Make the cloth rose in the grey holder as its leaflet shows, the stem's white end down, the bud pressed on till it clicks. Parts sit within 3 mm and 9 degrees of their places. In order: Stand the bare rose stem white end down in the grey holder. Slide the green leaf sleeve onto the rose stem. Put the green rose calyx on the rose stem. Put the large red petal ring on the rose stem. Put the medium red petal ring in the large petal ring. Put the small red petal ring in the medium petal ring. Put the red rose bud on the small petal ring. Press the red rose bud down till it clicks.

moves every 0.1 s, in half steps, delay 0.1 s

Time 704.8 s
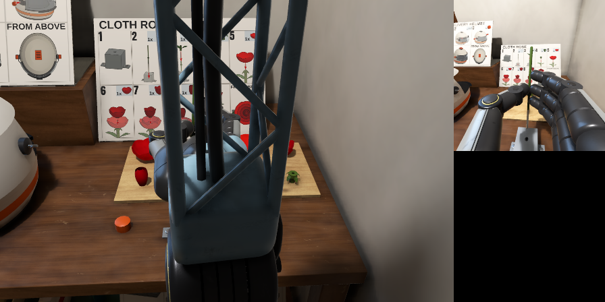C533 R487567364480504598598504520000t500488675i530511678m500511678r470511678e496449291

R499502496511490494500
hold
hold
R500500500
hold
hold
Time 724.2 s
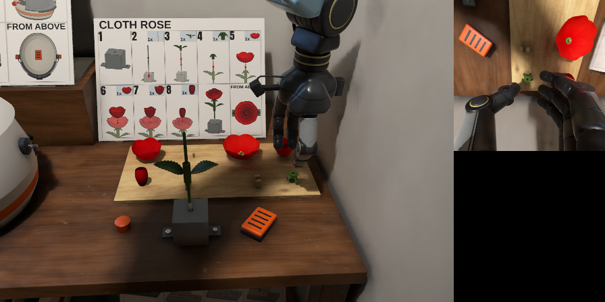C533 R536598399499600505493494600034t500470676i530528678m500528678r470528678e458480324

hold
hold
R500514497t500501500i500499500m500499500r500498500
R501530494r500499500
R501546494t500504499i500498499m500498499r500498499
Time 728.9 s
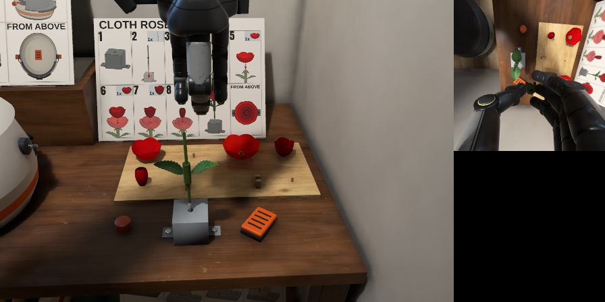C533 R490556372500600507493493600014t500483675i530512677m500521679r470513677e423436288

hold
R501500502498500501500
R500500500
R500500500
R499500498
R494500489
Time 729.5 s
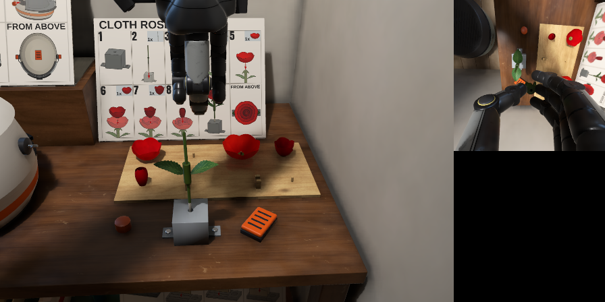C533 R490556372499600506493494600014t500483675i530512677m500521679r470513677e423436288

R488502479503500500500
R480504465506502501500m500489497
R477506457506504501500
R481510466504502499500
R490516480
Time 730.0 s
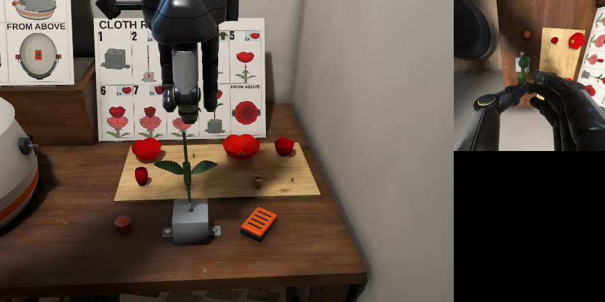C533 R486557364499600510495490599014t500483675i530512677m500520679r470513677e421431280

R495512491
hold
R500498500500502500500
R500500500
hold
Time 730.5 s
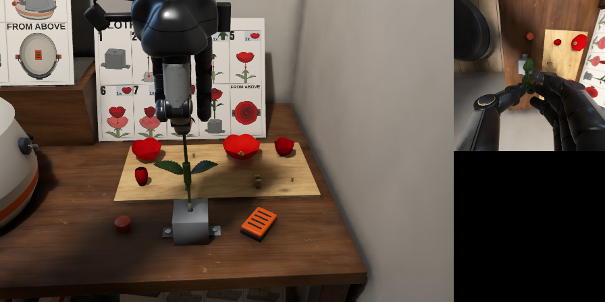C533 R485559363500599510496490599014t500483675i530512677m500520679r470513677e420431280

hold
R501502502
R500504503
R498506501
R499508498
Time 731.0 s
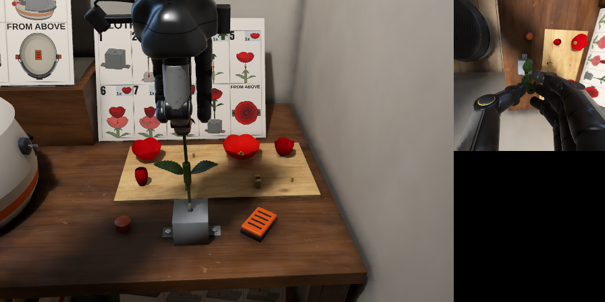C533 R485560363500600510496490599014t500483675i530512677m500520679r470513677e420431280

R502512499
R500512500
R500508500
Rt500505499m500489496
hold
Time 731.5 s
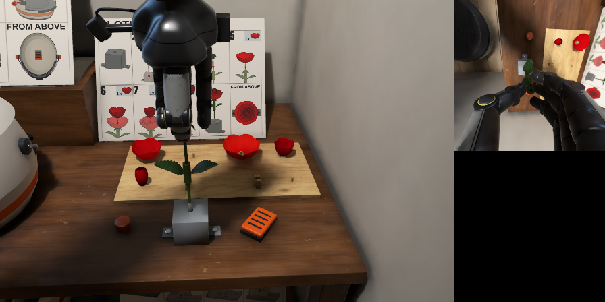C533 R485562363500600510496490599014t500483675i530512677m500520679r470513677e420432282

hold
R500514500e508502504
R503530500
R506542501
R504546499
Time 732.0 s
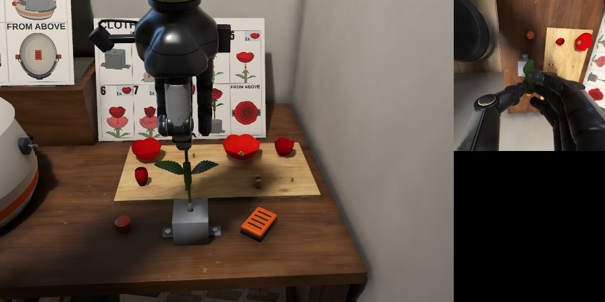C533 R485566363500600510496490599014t500482676i530512677m500520679r470513677e421433283

R502540499
R503528500
R502514499
hold
R499500498
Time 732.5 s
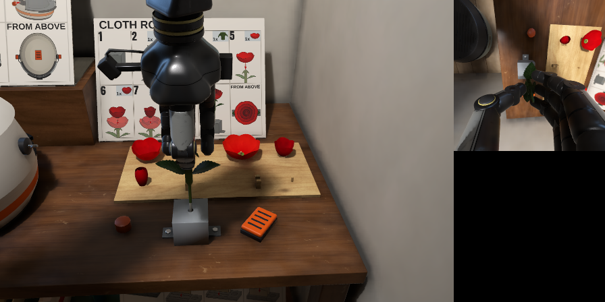C533 R486574363500600510496490599014t500482676i530512677m500520679r470513677e421437288

hold
hold
R500498500500498500500t500505498m500492497
Rt500502499m500497499
Rt500499500m500501500
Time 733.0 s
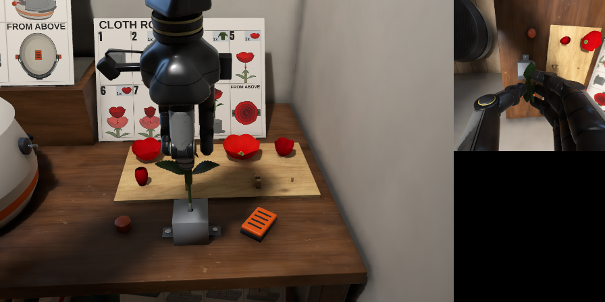C533 R486574363499599510495490599015t500482676i530512677m500520679r470513677e421437288

R500498500i500501500r500501500
R500484500t500499500i500502500m500501500r500502500
R500466500t500499500
R500438500t500497500i500504500m500503500r500504500e501474469
R504420505t500493500i500508501m500505500r500508501
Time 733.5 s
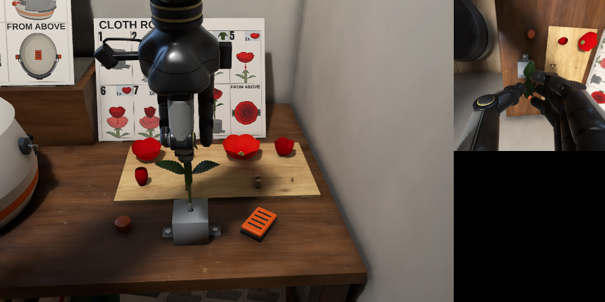C533 R485569363499599510495490599018t500480676i530514677m500522679r470514677e421435286

R513422526t500490500i500512501m500508499r500511501
R521444552t500489500i500513501m500509499r500513501
R529478579t500488500i500513501m500510499r500513501
R537506593t500488500i500513501m500510500r500513501
R538532597t500488500i500512500m500511500r500512500e533566584
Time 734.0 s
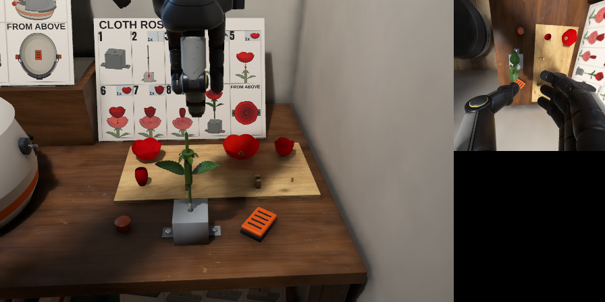C533 R490555375500600510495490599044t500467676i530531678m500534678r470531678e422435286

R537550593500498500500t500488500i500512500m500511500r500512500e537570583
R535562584500498500500t500488500i500512500m500511500r500512500e536576578
R530572578498500501500t500488500i500512500m500511500r500512500e535580574
R531576575497500500500t500488500i500511500m500512500r500512500e535584571
R530578573t500488500i500511500m500512500r500511500e538584564
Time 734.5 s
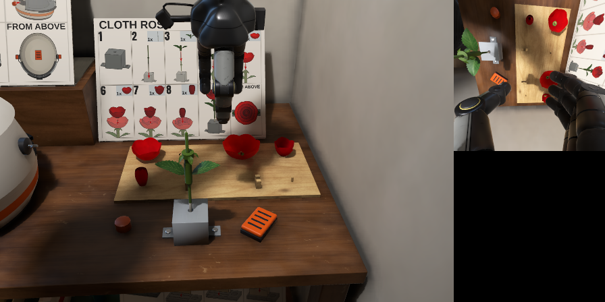C533 R499570398499600506494494600078t500449676i530550678m500551678r470550678e430455308

R530580573500498500500t500490500i500509500r500509500e541588559
R528580572500498500500m500504500e544592557
R529576569499500498500e544592550
R525570561500500500500
R519554546500498500500
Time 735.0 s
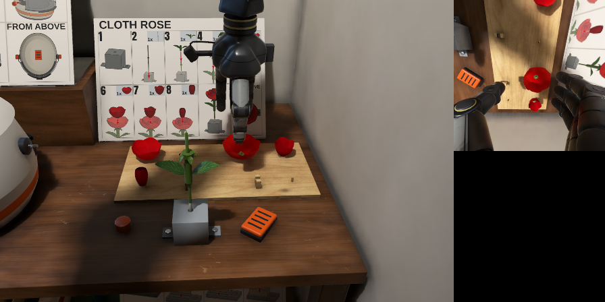C533 R507590417500600503494497600099t500438676i530560678m500560678r470560678e442480324

R513536530
R505518516
hold
hold
hold
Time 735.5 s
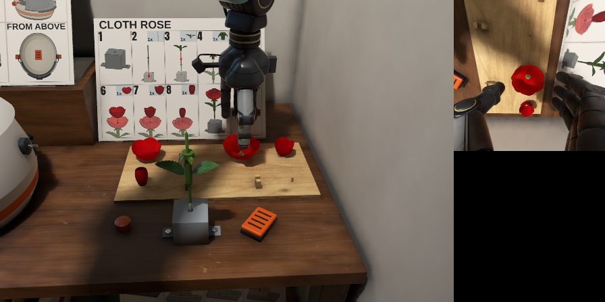C533 R509596422500600503493497600099t500438676i530560678m500560678r470560678e447491329

hold
R502512499t500503500i500497500m500497500r500497500
R502524499i500499500m500500499r500499500
R502540499t500506500i500498500m500498500r500498500
R500544500t500501500i500498500m500498500r500498500
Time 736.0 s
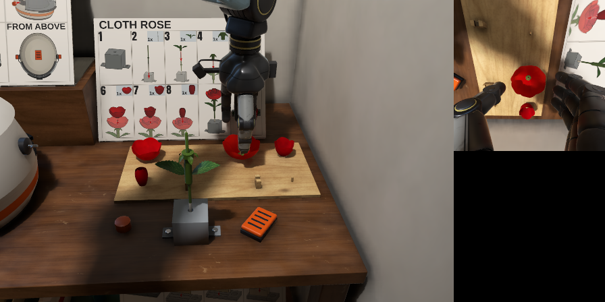C533 R509600422500600503493497600096t500440676i530559678m500559678r470559678e447492329

R500540500i500499500m500498500r500499500
R502530499t500503500i500497500m500497500r500497500
R502518499t500498500i500500499m500499500r500500499
Rt500502500i500498500m500498500r500498500
Rt500498500i500501500m500501500r500501500
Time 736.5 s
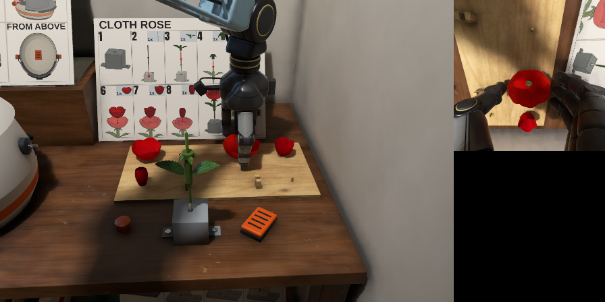C533 R509608422500600503493497600091t500442676i530556678m500556678r470557678e448497331

hold
Rm500501500
hold
Rt500501500i500498500m500498500r500498500
R500498500t500505500i500495500m500495500r500495500
hold
R500498500i500495500m500495500r500495500
Rt500503500i500495500m500495500r500495500
Rt500504500i500495500m500495500r500495500
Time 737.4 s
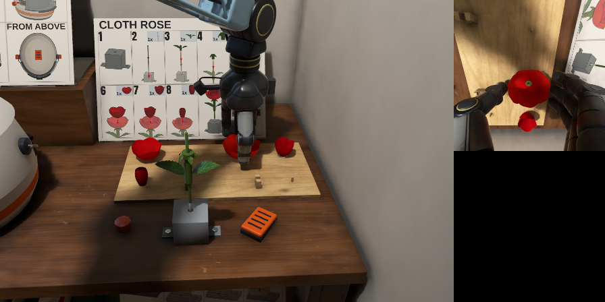C533 R509608422500600503493497600084t500445676i530551678m500552678r470552678e448497331

Rt500499500i500495500m500501500r500495500
Ri500495500m500501500r500495500
Ri500495500r500495500
Ri500495500r500495500
Ri500495500r500495500
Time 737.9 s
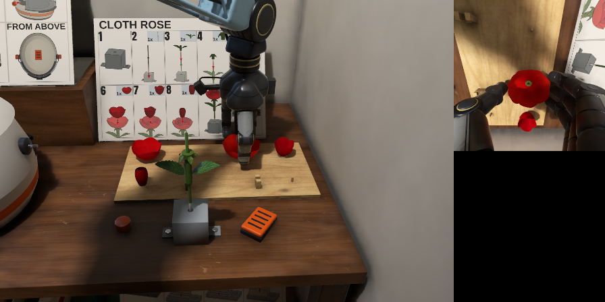C533 R509608422500600503493497600085t500444676i530545678m500552678r470545678e448497331

Ri500495500r500495500
Ri500495500r500495500
Ri500499500r500499500
Rt500505500i500499500m500497500r500498500
Rt500511499i500496499m500494500r500495499
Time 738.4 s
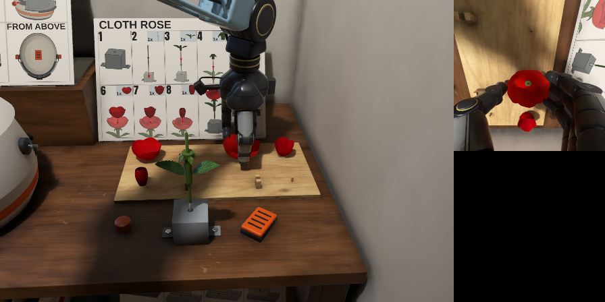C533 R509608422500600503493497600085t500443676i530540678m500552678r470541678e448497331

Rt500515499i500494499m500493500r500493499
Ri500493499
R500496500t500514498i500491498m500492499r500490498
R500486500m500491499
R500470500
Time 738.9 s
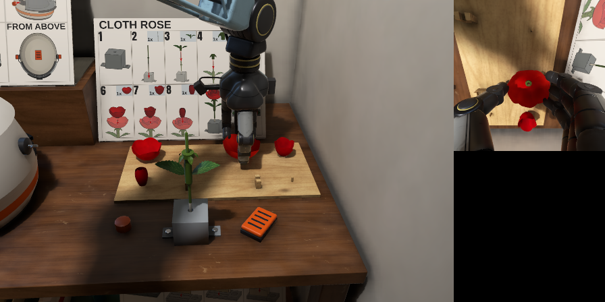C533 R509608422500600503493497600080t500447676i530539678m500550678r470541678e448497331

R500454500t500514499i500493499e501472492
R499440498e501464489
R495422487e492448483
R489408473
R483404455
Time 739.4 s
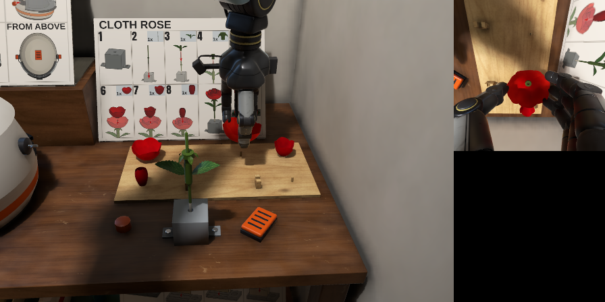C533 R509594421500600503493497600080t500446676i530538678m500549678r470540678e447488328

R477410444
R475416439
R474418434
R473424430e464418444
R471430424e465420439
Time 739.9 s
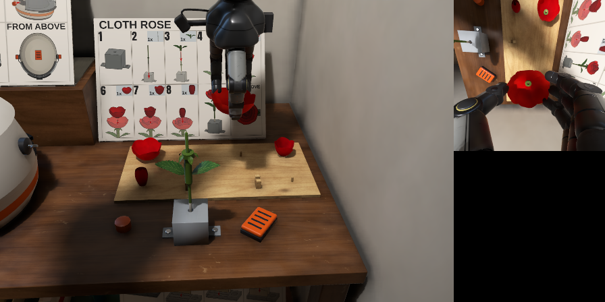C533 R502568405500600504493496600080t500446676i530538678m500549678r470540678e434461313

R466438417e462424436
R464450412e460428432
R464462412497502500500e464434434
R467474416
R475484436
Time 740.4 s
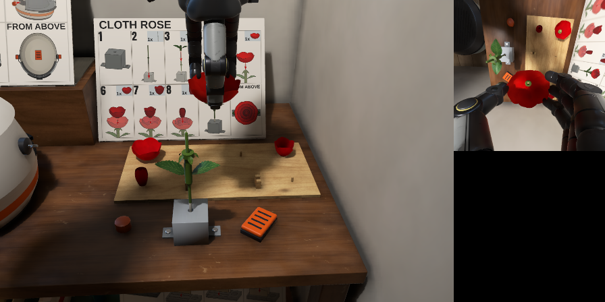C533 R493554383500600505493495600080t500446676i530538678m500549678r470540678e424441294

R482492458
R491496479
hold
hold
hold
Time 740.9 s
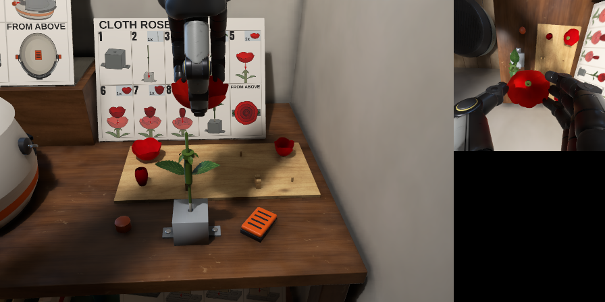C533 R490552375500600504493496600080t500446676i530538678m500549678r470540678e422438290

R496502488
R491504472
R484504457
R480506452
R485512461e495480471
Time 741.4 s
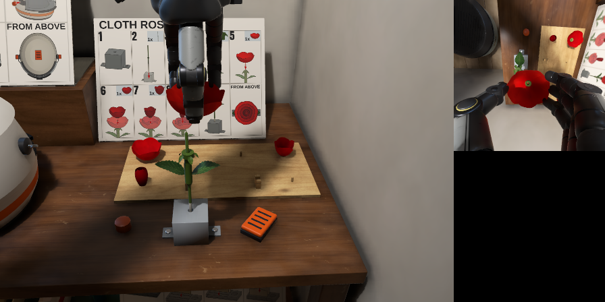C533 R488554368500600504494496600080t500446676i530538678m500549678r470540678e420434284

R490516475
R496512488
hold
hold
R502500499
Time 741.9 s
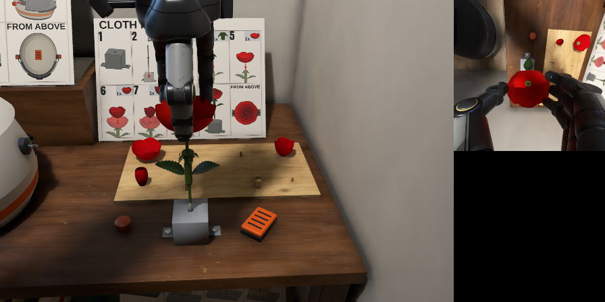C533 R486556364500600504493497600080t500446676i530538678m500549678r470540678e420433282

hold
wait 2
R500502500
R500506500
R500510500
R500510500
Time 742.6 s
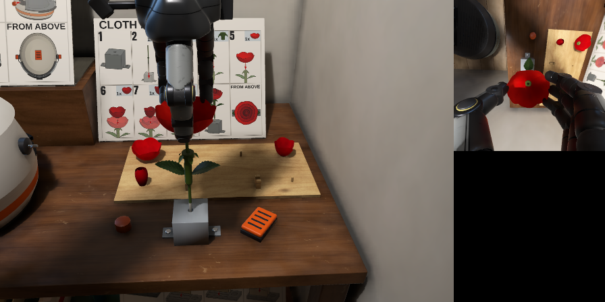C533 R486557363500600503493497600080t500446676i530538678m500549678r470540678e420433283

R500510500
R502512499
R502512499
R500510500
R500510500
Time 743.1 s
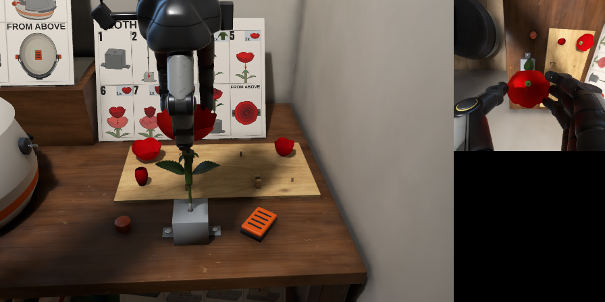C533 R486560363500600503493497600080t500446676i530538678m500549678r470540678e420434284

R500512500
R500512500
R498510501
R500510500
R500512500
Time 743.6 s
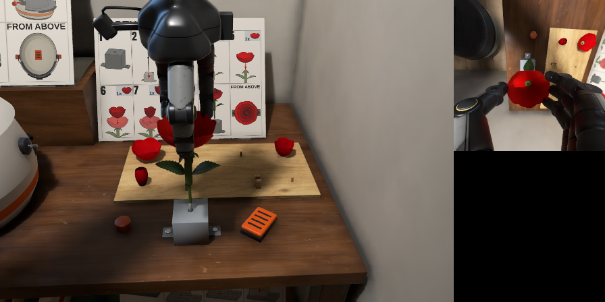C533 R486563364500600503493497600080t500446676i530538678m500549678r470540678e419436286

R500512500
R500510500
R500506500
hold
R500500500
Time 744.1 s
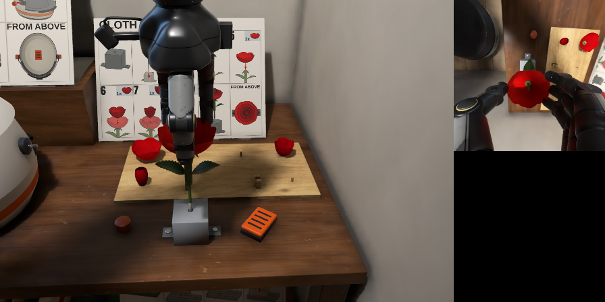C533 R486566364500600503493497600080t500446676i530538678m500549678r470540678e419437287

hold
Rt500512500i500494500m500494500r500492499
Rt500505500i500497500m500497500r500497500
Rt500500499i500500499m500501500r500501500
R500500500500498500500t500499500i500501500
Ri500501500m500501500r500501500
Rt500499500i500501500m500501500r500501500
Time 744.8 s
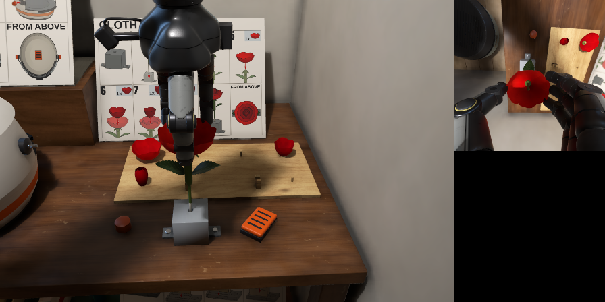C533 R486566364500600503493497600083t500444675i530539678m500550678r470541678e419437287

R500498500t500498500i500502500m500502500r500502500
R500486500t500495500i500508500m500506500r500508500
R500470500t500493500i500513500m500507500r500512500
R493450511t500496500i500514500m500504500r500512500
R484440528t500499500m500501500e498488484
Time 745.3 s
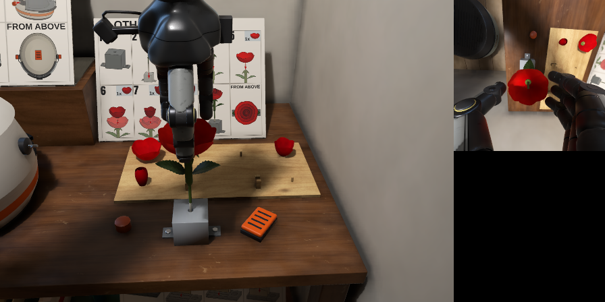C533 R486561364500600503493497600094t500439676i530549678m500556678r470551678e419435285

R470460556t500501500
R457492582t500502500
R449526593t500503500
R449542591
R456556583
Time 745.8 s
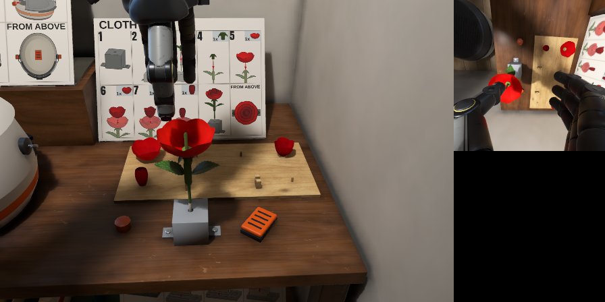C533 R477556380500600503493497600094t500440676i530556678m500557678r470556678e415441291

R461568576
R461578574e496562554
R463580570
R466580567
R463582567
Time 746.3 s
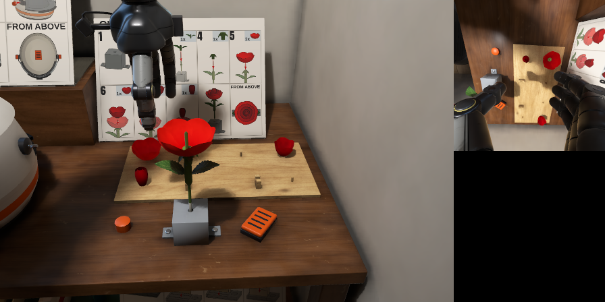C533 R465576402500600502493498600092t500441676i530556678m500557678r470556678e412463309

R464578564
R468574560
R477558548
R483540534501502502500
R491520517
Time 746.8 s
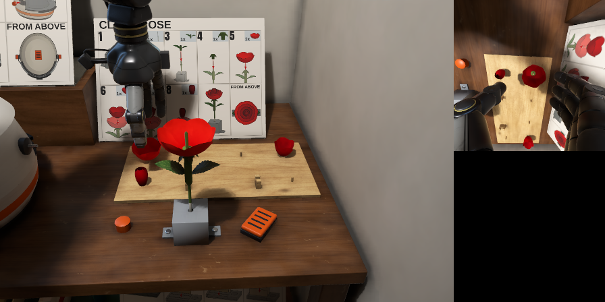C533 R456595417500600502493498600092t500441676i530556678m500557678r470556678e411481319

R497508505
hold
hold
hold
R501512502i500499500m500499500r500499500e507502502
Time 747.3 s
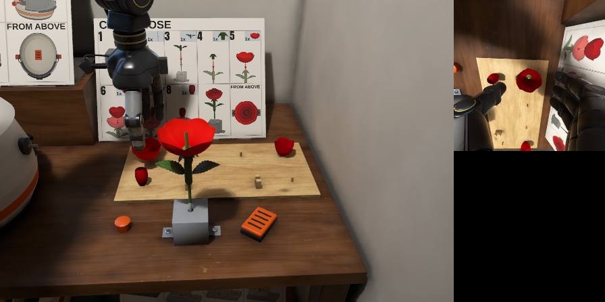C533 R455596419500600502494498600092t500441676i530556678m500557678r470556678e411482320

R503524500t500504500i500495500m500495500r500496500
R503538500t500505500r500495500
R502544499t500505500i500495500m500495500r500495500
R500542500t500505500i500496500m500495500r500495500
R501532502t500501500i500499500m500499500r500499500
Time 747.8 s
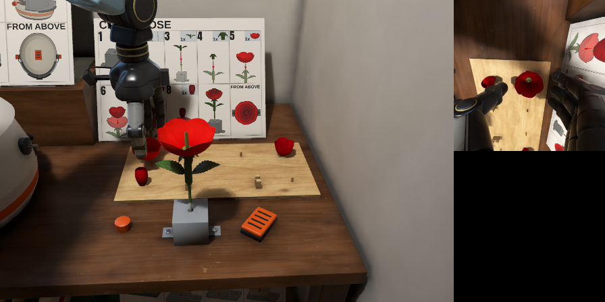C533 R456605419500600502494498600083t500446676i530551678m500552678r470551678e412486322

R501516502503498500500t500505500i500497500m500498500r500498500
Rt500501500i500499500
Rt500502500i500499500
Rt500507500i500496500m500496500r500496500
Rt500501500i500499500m500499500r500499500
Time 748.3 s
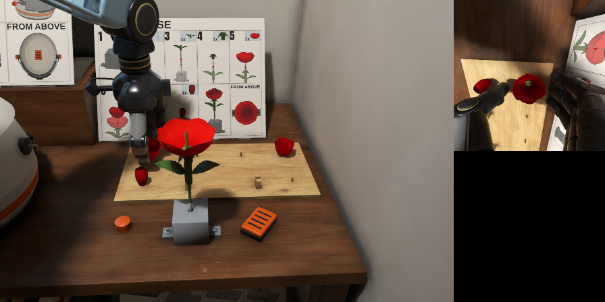C533 R456608419500600503493497600077t500449676i530549678m500549678r470548678e412487322

hold
Rt500501500i500498500m500498500r500498500
Rt500505500i500495500m500495500r500495500
R500500497
Rt500505500i500495500m500495500r500495500
Rt500505500i500495500m500495500r500495500
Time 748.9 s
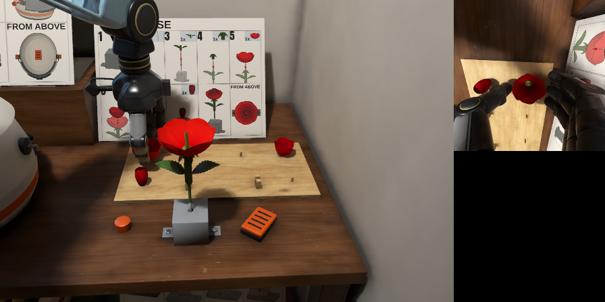C533 R456608419500600503493497600067t500454676i530543678m500544678r470543678e412487322

Rt500505500i500495500m500495500r500495500
Rt500499500i500495500m500501500r500495500
Rt500499500i500495500r500495500
Ri500495500r500495500
Ri500495500r500495500
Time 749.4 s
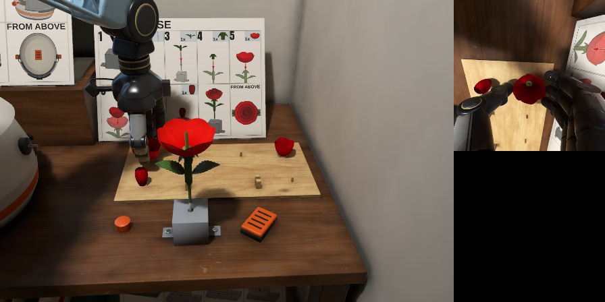C533 R456608419500600503493497600064t500456676i530536678m500543678r470536678e412487322

Ri500495500r500495500
Ri500495500r500495500
Ri500495500r500495500
Ri500495500r500494500
Ri500495500r500500499
